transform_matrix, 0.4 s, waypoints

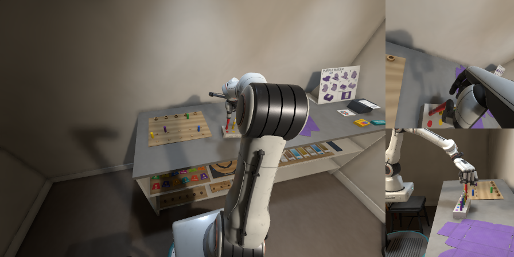R 660 -274 955, -1 -8 -100, 77 -64 4, 6, tips 24 49 149, 25 91 157, 9 61 105, -14 57 94, -30 56 84. Base. Camera 19 137 1520, 70 -17 -69, -24 -97 0
matrix: 0.641 0.767 -0.015 0.660 0.764 -0.640 -0.079 -0.274 -0.070 0.039 -0.997 0.955; gripper: 0.006; thumb: 0.024 0.049 0.149; index: 0.025 0.091 0.157; middle: 0.009 0.061 0.105; ring: -0.014 0.057 0.094; little: -0.030 0.056 0.084
base: 0.000 0.000 0.000

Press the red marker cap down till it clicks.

matrix: 0.638 0.769 -0.026 0.660 0.766 -0.638 -0.083 -0.274 -0.081 0.033 -0.996 0.960; gripper: 0.019; thumb: 0.025 0.036 0.160; index: 0.025 0.090 0.156; middle: 0.009 0.062 0.105; little: -0.031 0.056 0.084
